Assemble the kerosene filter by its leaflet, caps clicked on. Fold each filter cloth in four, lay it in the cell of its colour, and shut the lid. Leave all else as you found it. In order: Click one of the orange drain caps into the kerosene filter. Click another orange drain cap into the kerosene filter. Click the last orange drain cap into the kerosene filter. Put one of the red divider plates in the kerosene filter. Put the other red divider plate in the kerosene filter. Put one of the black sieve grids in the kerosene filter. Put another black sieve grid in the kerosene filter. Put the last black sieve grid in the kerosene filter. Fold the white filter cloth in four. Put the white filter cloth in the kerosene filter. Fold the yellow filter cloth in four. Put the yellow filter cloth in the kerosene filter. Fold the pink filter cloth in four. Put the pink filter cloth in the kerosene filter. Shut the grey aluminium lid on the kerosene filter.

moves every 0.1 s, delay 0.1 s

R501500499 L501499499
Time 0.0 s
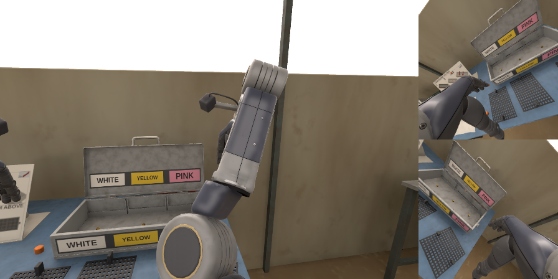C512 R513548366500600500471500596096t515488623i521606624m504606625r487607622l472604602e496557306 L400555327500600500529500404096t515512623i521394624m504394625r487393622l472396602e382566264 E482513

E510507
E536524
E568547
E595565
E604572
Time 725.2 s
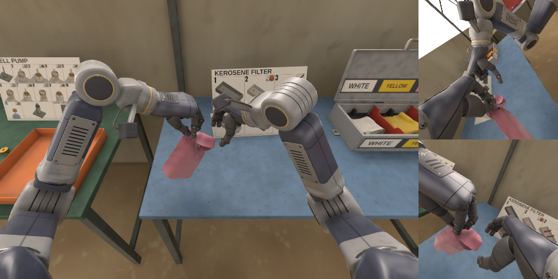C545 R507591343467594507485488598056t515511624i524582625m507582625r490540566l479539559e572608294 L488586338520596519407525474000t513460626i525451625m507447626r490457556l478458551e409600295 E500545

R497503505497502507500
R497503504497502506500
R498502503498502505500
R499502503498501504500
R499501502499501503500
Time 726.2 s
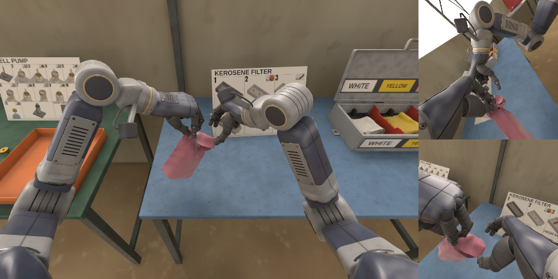C545 R505594346454589503492492599056t515511624i524582625m507582625r490540566l479539559e570613291 L488586338520596519407525474000t513460626i525451625m507447626r490457556l478458551e409600295 E500545

R495509499
R494511499
R495511499
R496508499
R497505499
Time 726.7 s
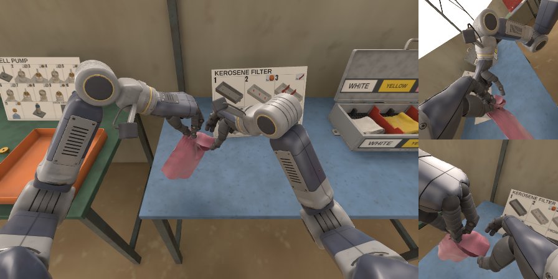C545 R502600347454589503492492599056t515511624i524582625m507582625r490540566l479539559e568616288 L488586338520596519407525474000t513460626i525451625m507447626r490457556l478458551e409600295 E500545

R498503499
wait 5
R501499499
hold
R501499499
hold
hold
R500501499t500506500i500495500m500495500
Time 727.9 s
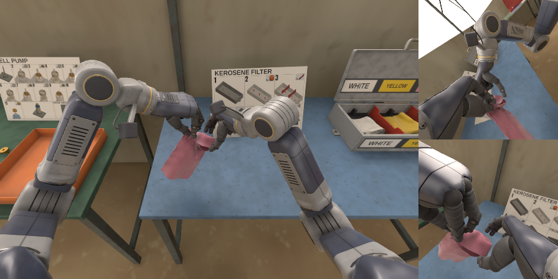C545 R501601347454589503492492599056t515511624i524582625m507582625r490540566l479539559e568617287 L488586338520596519407525474000t513460626i525451625m507447626r490457556l478458551e409600295 E500545

R499503500
R499503500i500495500m500495500e503500499
R499503500t500504500i500495500m500495500
Rt500504500i500495500m500495500
Ri500495500m500495500
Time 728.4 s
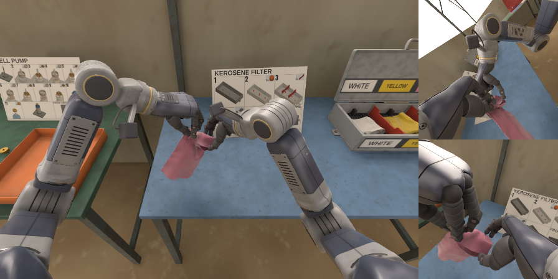C545 R501602347454589504492492599043t515517624i524576625m507575625r490540566l479539559e569618287 L488586338520596519407525474000t513460626i525451625m507447626r490457556l478458551e409600295 E500545

Rt500504500i500495500m500495500
Ri500495500m500495500
Rt500504500i500495500m500495500
Rt500504500i500495500m500495500
Rt500504500i500495500m500495500
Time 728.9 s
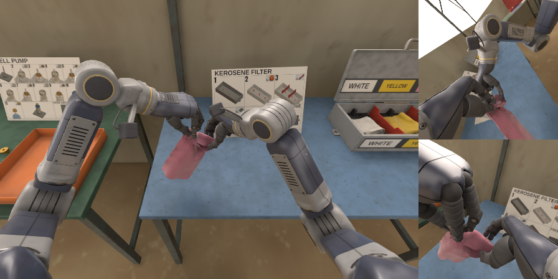C545 R501602347454589503492492599030t515522624i524568625m506567625r490540566l479539559e569618287 L488586338520596519407525474000t513460626i525451625m507447626r490457556l478458551e409600295 E500545

Rt500504500i500495500m500495500
Rt500504500i500495500m500495500
Rt500504500i500494500m500495500
Rt500504500i500494500m500495500
Rt499504500i500494500m500495500
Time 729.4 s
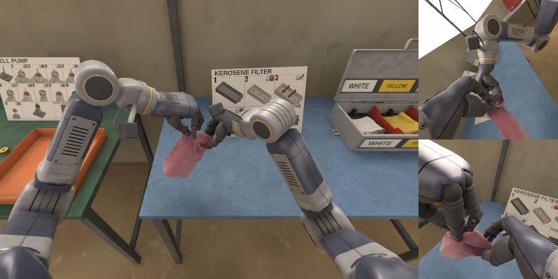C545 R501602347454589503492492599017t516528624i524560626m506560625r490540566l479539559e569618287 L488586338520596519407525474000t513460626i525451625m507447626r490457556l478458551e409600295 E500545

Rt499505500i500494500m500495500
Rt499505500i500494500m500494500
Rt500505500i499493499m500494500
Rt500506500i499494498m500494499
Rt500506500m500495500
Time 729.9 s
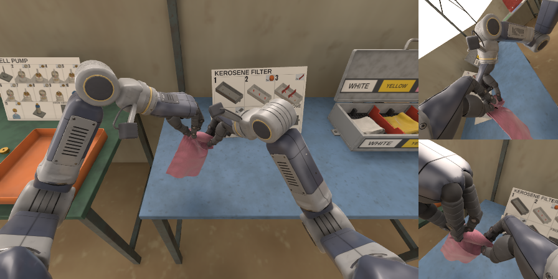C545 R501602347454589503492492599002t515534625i524551626m507552626r490540566l479539559e569618287 L488586338520596520407525474000t513460626i525451625m507447626r490457556l478458551e409600295 E500545

Rm500495499
Rt500511497i498495499m499494497r500500499
Rt501519493i497491497m498490494r500500497l501500497
Rt502525490i496488495m498488493
Rr500500497
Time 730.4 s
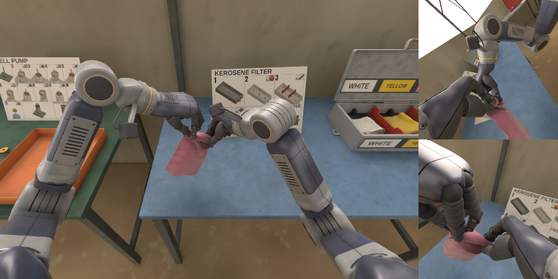C545 R501602347454589503492492599000t515535625i524549625m507549626r490540565l479539559e569618287 L488586338520596520407525474000t513460626i525451625m507447626r490457556l478458551e409600295 E500545

Rr500500497l501500497
Rr500500497
Rr500500497
Rr500500497l500500498
R500500499
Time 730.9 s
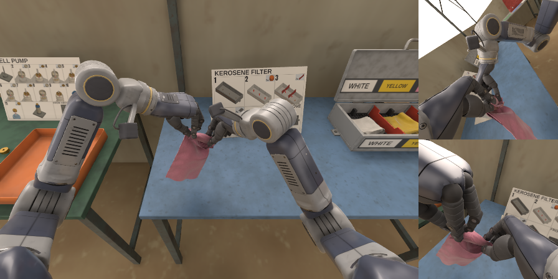C545 R501602347454589503492492599000t514535625i524548625m502548626r491540560l480539554e569618287 L488587338520596520407525474000t513460626i525451625m507447626r490457556l478458551e409600295 E500545

Rr500501498l500501498
hold
Rl500501499
Rr499501499l500501499
hold
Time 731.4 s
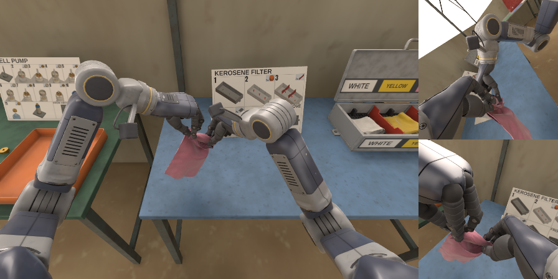C545 R501602347454589503492492599000t514535625i524548625m502548626r491540558l479540552e569618287 L488587338520596520407525474000t513460626i525451625m507447626r490457556l478458551e409600295 E500545

Rr499501499l500501499
Rr500502499
hold
hold
hold
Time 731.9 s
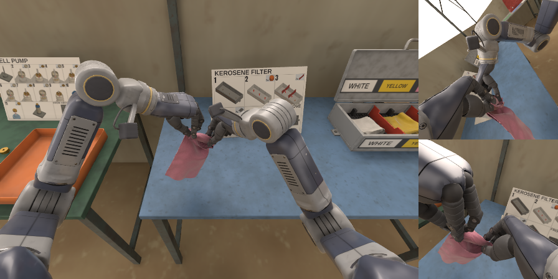C545 R501602347454589503492492599000t514535625i524548625m502548626r490542556l478542551e569618287 L488587338520596520407525474000t513460626i525451625m507447626r490457556l478458551e409600295 E500545

hold
hold
hold
hold
hold
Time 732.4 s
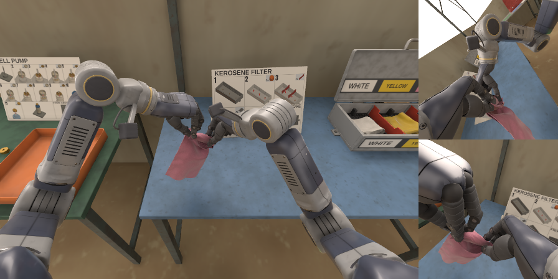C545 R501602347454589503492492599000t514535625i524548625m502548626r490543556l478542551e569618287 L488587338520596520407525474000t513460626i525451625m507447626r490457556l478458551e409600295 E500545

hold
hold
hold
hold
hold
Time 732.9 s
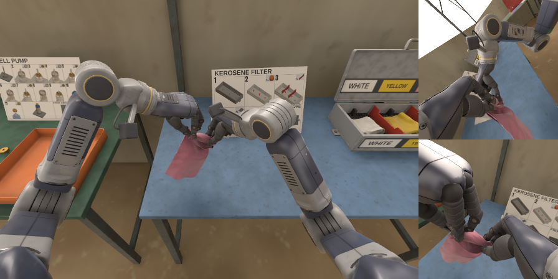C545 R501602347454589503492492599000t514535625i524548625m502548626r490543556l478542551e569618287 L488587338520596520407525474000t513460626i525451625m507447626r490457556l478458551e409600295 E500545

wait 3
R501499499
R501498498500499499500 L500499499
R502496498501499498500 L501499500
R504495497502499498500 L501498501500499500500
R505493496502498497500
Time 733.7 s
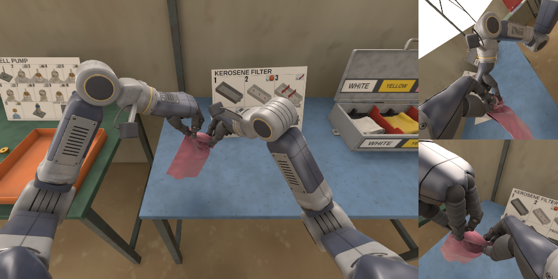C545 R501601347456590504490491599000t514535625i524549625m502548626r490543556l478542551e569617287 L488586338520596520407525474000t513460626i525451625m507447626r490457556l478458551e410600295 E500545

R505492495503497496500 L500499501500499500500
R505491495503497495500 L500499502500498500500
R505491495503497495500 L501499501
R505491495503497495500 L501499501501499500500
R506491495503497495500 L500499502501499500500
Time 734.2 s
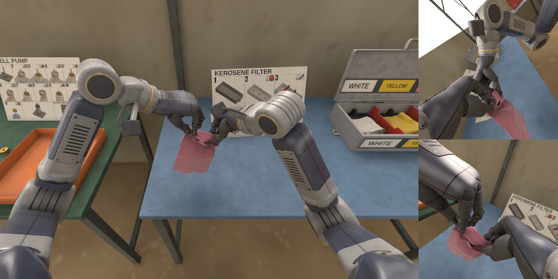C545 R505597345463593506485487598000t514535625i524549625m502548626r490543556l478542551e571614290 L489586340520596520407525472000t513460626i525451625m507447626r490457556l478458551e410599296 E500545

R506491495503497495500 L500499501500498500500
R506491495502497495500 L501498501
R505491495502497495500 L501498501500499500500
R505492495503497495500 L500499502500499499500
R505493496503498496500 L500499501500499499500
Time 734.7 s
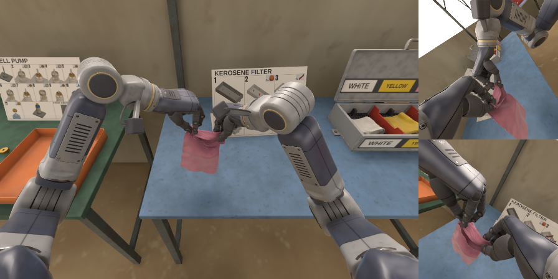C545 R508593343472596509478485596000t515535625i524549625m502548626r490543556l478542551e572610293 L489586341519596521408525470000t513460626i525451625m507446626r490457556l478458551e410598296 E500545

R504494496502498497500 L500499500500499500500
R503495497 L500499500
R502497498 L499499500501499500500
hold
hold
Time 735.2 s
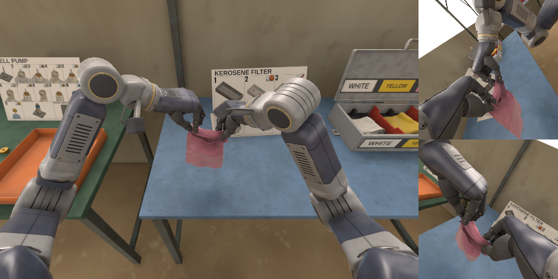C545 R509591342475596510475483595000t515535625i524550626m502547625r490543556l478542551e573608294 L489585342520596521409526468000t513460626i525451625m508446626r490457556l478458551e410599296 E500545

hold
hold
hold
hold
hold
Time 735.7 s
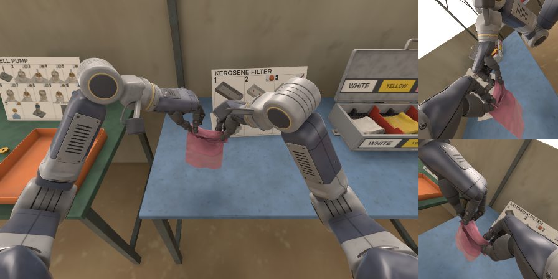C545 R509591342475596510475483595000t515535625i524550626m502547625r490543556l478542551e573608294 L489585342520596521409526468000t513460626i525451625m508446626r490457556l478458551e410599296 E500545

hold
hold
hold
hold
hold
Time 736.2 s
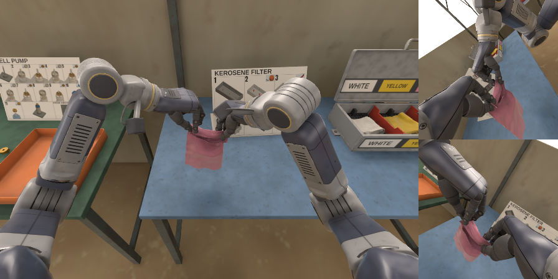C545 R509591342475596510475483595000t515535625i524550626m502547625r490543556l478542551e573608294 L489585342520596521409526468000t513460626i525451625m508446626r490457556l478458551e410599296 E500545

hold
hold
hold
hold
hold
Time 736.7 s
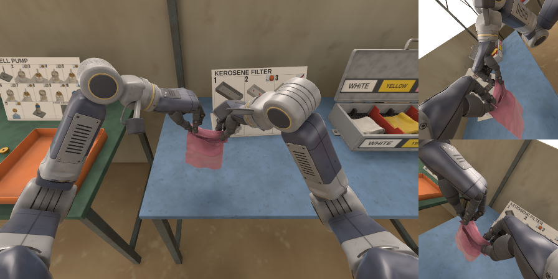C545 R509591342475596510475483595000t515535625i524550626m502547625r490543556l478542551e573608294 L489585342520596521409526468000t513460626i525451625m508446626r490457556l478458551e410599296 E500545

hold
B500499500
B500496500
R501499499500500500500 B501491500
B501486500
R504500499500500500500 L502500500 B502481500
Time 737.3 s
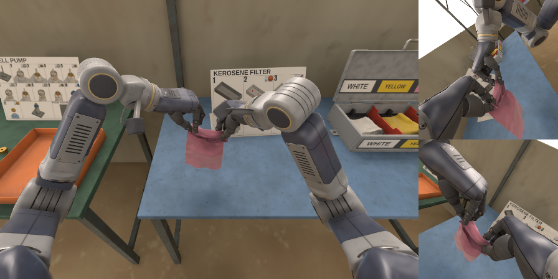C545 R509591342476596511475483595000t515535625i524550626m502547625r490543556l478542551e573607295 L489585342520596521409527468000t513460626i525451625m508446626r490457556l478458551e410599296 E500545

B502477500
B503473500
B503470499
B503466499
B503461500
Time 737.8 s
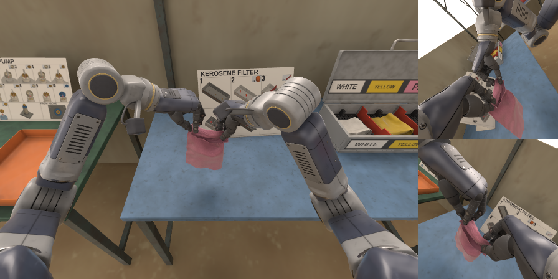C545 R509591342476597510475483595000t515535625i524550626m502547625r490543556l478542551e572607294 L489585342520596521409526468000t513460626i525451625m508446626r490457556l478458551e409599296 E500545

B504457500
B504454500
R502500499 B504450499
B505447500
B505444500
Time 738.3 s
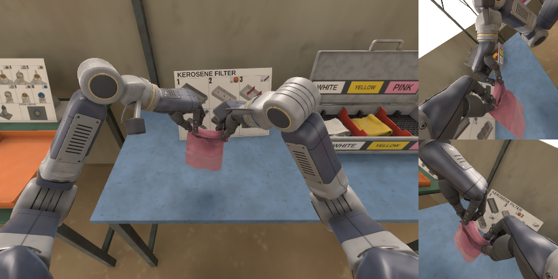C545 R509591342476597510475483595000t515535625i524550626m502547625r490543556l478542551e571607294 L489585342520596521409526468000t513460626i525451625m508446626r490457556l478458551e408599296 E500545

B505441500
B506439499
B506436499
B506434499
B506432500
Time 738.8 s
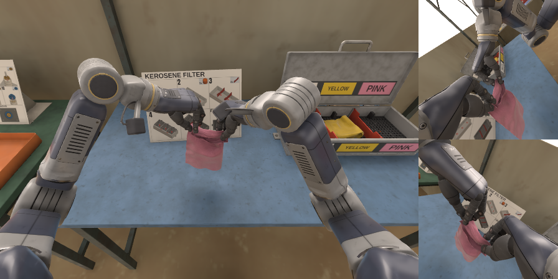C545 R509591342476597510475483595000t515535625i524550626m502547625r490543556l478542551e570607294 L489585342520596521409526468000t513460626i525451625m508446626r490457556l478458551e407599296 E500545

B506430500
B506429499
B507428499
B507427499
B507426500
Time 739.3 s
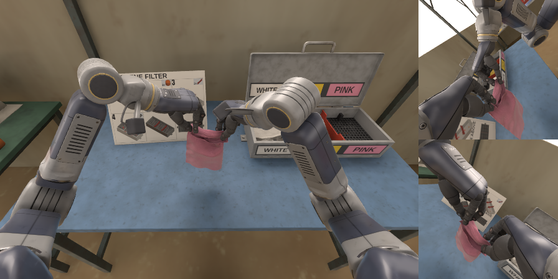C545 R509591342476597511475483595000t515535625i524550626m502547625r490543556l478542551e569607294 L489585342520596521409526468000t513460626i525451625m508446626r490457556l478458551e406599296 E500545

B506426500
B506425500
B507426499
B507426499
B507427499
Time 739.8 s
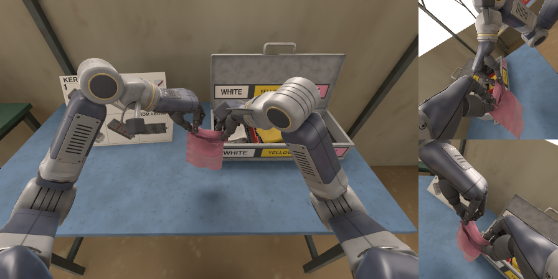C545 R509591342476597511475483595000t515535625i524550626m502547625r490543556l478542551e569607295 L489585342520596521409526468000t513460626i525451625m508446626r490457556l478458551e406599296 E500545

B506428500
B506430500
B506431499
B506432499
B506434500
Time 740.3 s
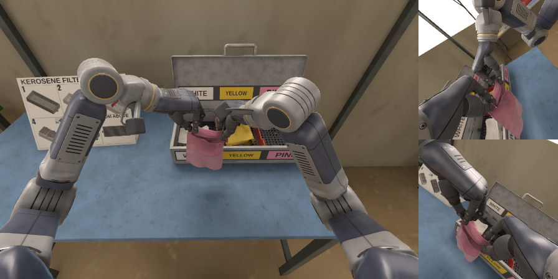C545 R509591342476597511475483595000t515535625i524550626m502547625r490543556l478542551e569607294 L489585342520596521409526468000t513460626i525451625m508446626r490457556l478458551e406599296 E500545

B506437500
B506440499
B505442499
B505445500
B505448500
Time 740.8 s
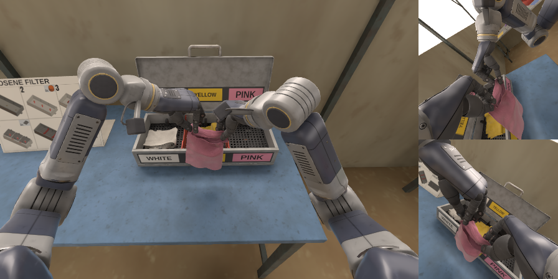C545 R509591342476597510475483595000t515535625i524550626m502547625r490543556l478542551e570607294 L489585342520596521409526468000t513460626i525451625m508446626r490457556l478458551e407599296 E500545

B504452499
B504455499
B504459500
B503462500
B503466500
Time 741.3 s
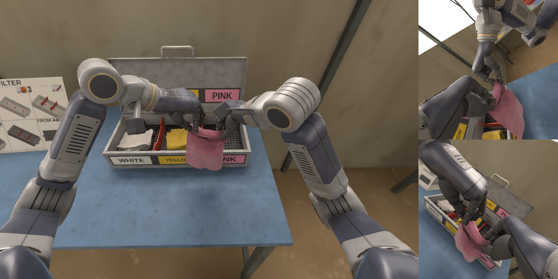C545 R509591342476596510475483595000t515535625i524550626m502547625r490543556l478542551e571607294 L489585342520596521409526468000t513460626i525451625m508446626r490457556l478458551e408599296 E500545

B503471500
B502475500
B501479500
B501484500
B501488500
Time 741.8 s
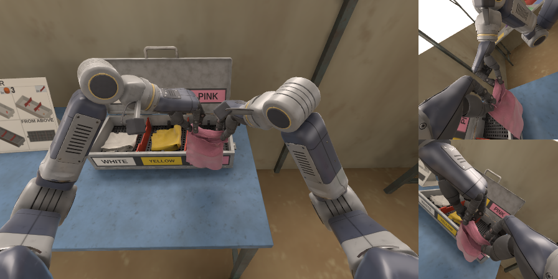C545 R509591342476596510475483595000t515535625i524550626m502547625r490543556l478542551e572607294 L489585342520596521409526468000t513460626i525451625m508446626r490457556l478458551e409599296 E500545

B501492500
hold
hold
hold
hold
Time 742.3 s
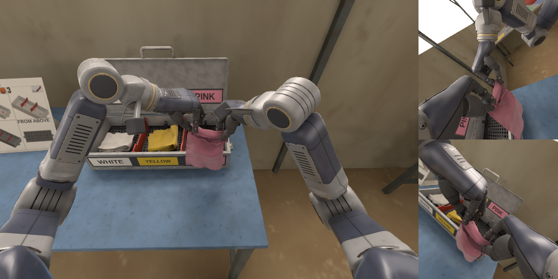C545 R509591342476597510475483595000t515535625i524550626m502547625r490543556l478542551e573607294 L489585342520596521409526468000t513460626i525451625m508446626r490457556l478458551e410599296 E500545

hold
hold
L501499499
hold
hold
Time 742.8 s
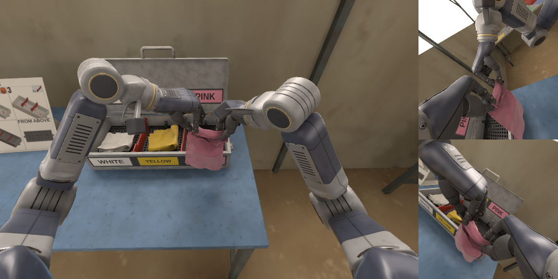C545 R509591342476597510475483595000t515535625i524550626m502547625r490543556l478542551e573607294 L489585342520596521409526468000t513460626i525451625m508446626r490457556l478458551e410599296 E500545

L499500499
hold
hold
hold
hold
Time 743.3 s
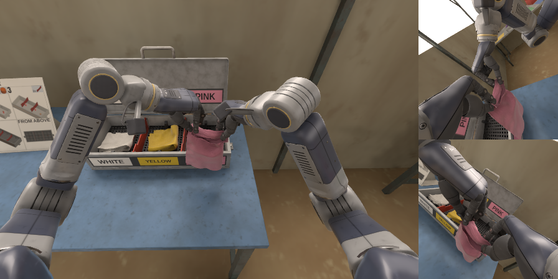C545 R509591342476597510475483595000t515535625i524550626m502547625r490543556l478542551e573607294 L489585342520596521409526468000t513460626i525451625m508446626r490457556l478458551e410599296 E500545

hold
hold
hold
hold
R500498499 L499498500
R500496499501500500500 L499497500
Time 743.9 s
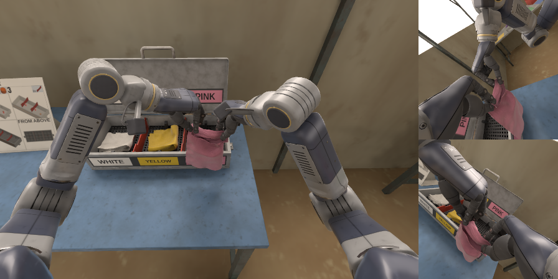C545 R509591342476597510475483595000t515535625i524550626m502547625r490543556l478542551e573607295 L489585342520596521409526468000t513460626i525451625m508446626r490457556l478458551e410599296 E500545

R499494500501499499500 L498496500501499501500
R499491501502499499500 L498494501
R498487502502499499500 L497491502502498501500
R498485502503499499500 L497490503502498501500
R498484502503498499500 L497489503502498501500
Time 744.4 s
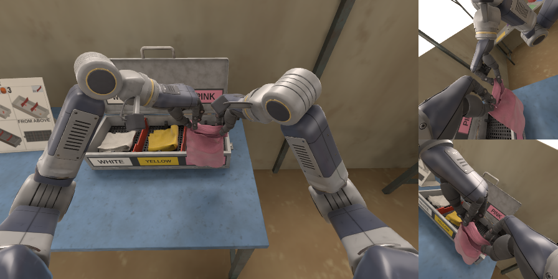C545 R508586343478597513473481594000t515535625i524550626m502547625r490543556l478542551e573604297 L488582343519595524409526467000t513460626i525451625m508446626r490457556l478458551e410597297 E500545

R498484503503498499500 L497489503502498502500
R499485505503499499500 L497491505502498502500
R499488507502499500500 L497493508502498501500
R499492511 L497495511
R500495514501500500500 L498497514
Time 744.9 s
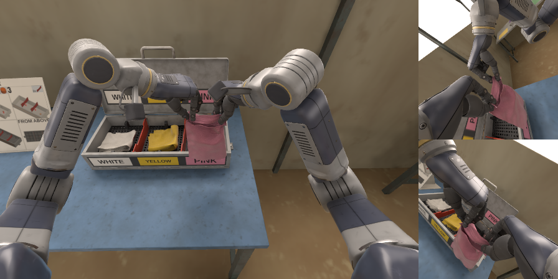C545 R507579346479596517470478593000t515536625i524550626m502547625r490543556l478542551e572598301 L487578346516595527410526465000t513460626i525451625m508446626r490457556l478458551e410593300 E500545

R500496515 L498498516
R500497515 L498498516
R500497515 L498498516
R500497516 L498498516
R501497516 L498498516
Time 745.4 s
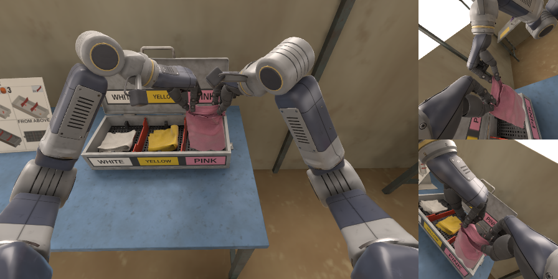C545 R507578355480596517470477593000t515536625i524550626m502547625r490543556l478542551e571596303 L487577355516595527410525465000t513460626i525451625m508446626r490457556l478458551e412590302 E500545

R501498515 L499499516
R500500514 L499501514
R500503512 L498504512
R501507508499500500500e503503498 L498508508
R501512504e504505497 L499512505499500501500
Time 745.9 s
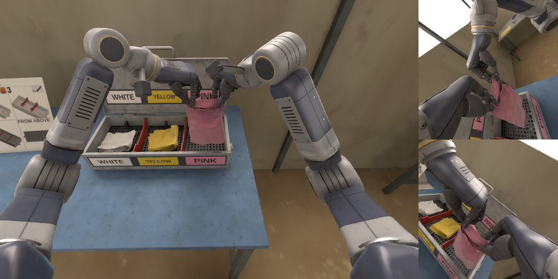C545 R507579363480596517470478593000t515536625i524550626m502547625r490543556l478542551e569594304 L487578363516595527410525465000t513460626i525451625m508446626r490457556l478458551e414588304 E500545

R501514502499500501500 L499514503498500501500e499506497
R501514501499500501500 L499515502e498506496
R501512501499500500500 L498514501499499500500
R501510501 L498511501
R501507500 L499507501
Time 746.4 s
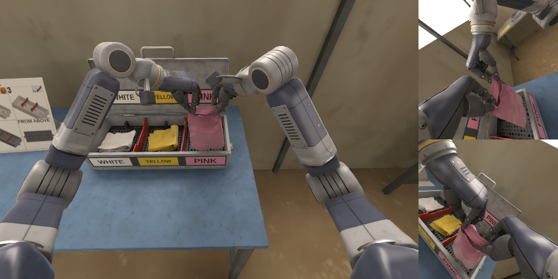C545 R507586364480597514470480593000t515536625i524550626m502547625r490543556l478542551e570598302 L487585364516596524410524464000t513460626i525451625m508446626r490457556l478458551e414592302 E500545

R501504500 L499505500
hold
hold
hold
hold
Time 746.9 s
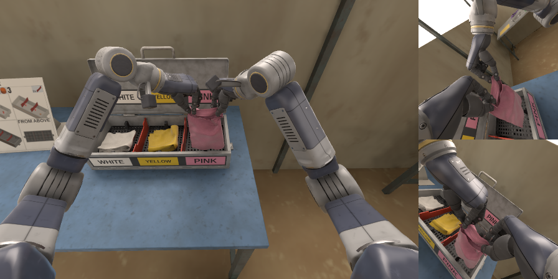C545 R507588365480597514470480593000t515536625i524550626m502547625r490543556l478542551e570599301 L487587364516596524410524464000t513460626i525451625m508446626r490457556l478458551e414593301 E500545

hold
hold
hold
hold
hold
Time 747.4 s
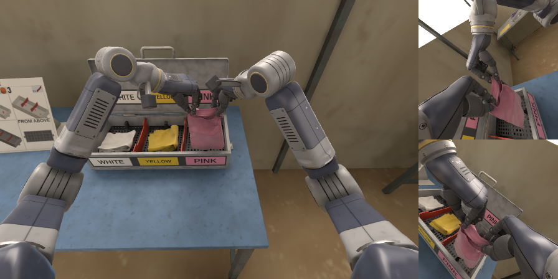C545 R507588365480597514470480593000t515536625i524550626m502547625r490543556l478542551e570599301 L487587364516596524410524464000t513460626i525451625m508446626r490457556l478458551e414593301 E500545

hold
hold
hold
hold
hold
R501501499 L498502500
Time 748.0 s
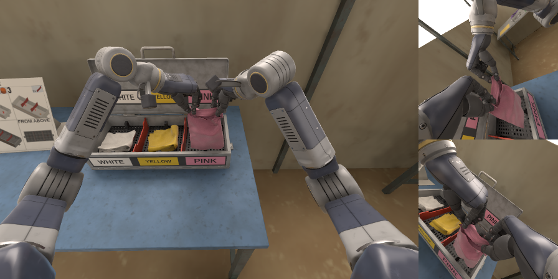C545 R507588365480597514470480593000t515536625i524550626m502547625r490543556l478542551e570599301 L487587364516596524410524464000t513460626i525451625m508446626r490457556l478458551e414593301 E500545

R501503500 L498504501
R500507501 L498507502
R500510502 L498510503
R500512505 L497512505
R500513508 L497514508
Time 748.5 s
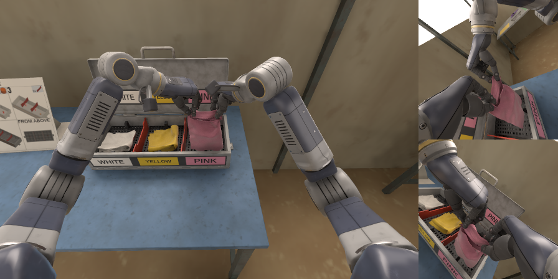C545 R506591366480597514470480593000t515536625i524550626m502547625r490543556l478542551e570601300 L487591366516596524410524464000t513460626i525451625m508446626r490457556l478458551e414595301 E500545

R500513511501500500500 L497513512
R500511514 L498512515502500501500
R500510515502500501500 L498511515
R500510515 L498511515502500500500
R501511515502500500500 L498511515503499500500
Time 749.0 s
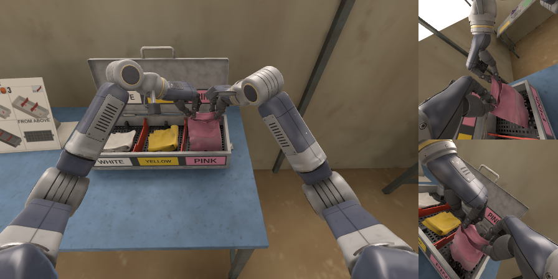C545 R506598373479597516470478593000t515536625i524550626m502547625r490543556l478542551e569603299 L486597373516595526410525465000t513460626i525451625m508446626r490457556l478458551e416597301 E500545

R501511514503500500500 L498512515
R500512513 L498513514502500501500
R501512513502500501500 L499512514502500500500
R501510511 L499510511502500500500
R501508508502500500500 L499508509
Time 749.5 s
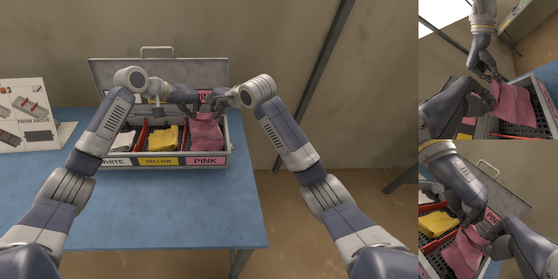C545 R506604381479596519470475592000t515536625i524550626m502547625r490543556l478542551e568605298 L486604381516594529410526466000t513460626i525451625m508446626r490457556l478458551e419598301 E500545

R501505505 L498506506
R501503503 L498504503501499500500
R501501501 L499501501
L499500500
hold
hold
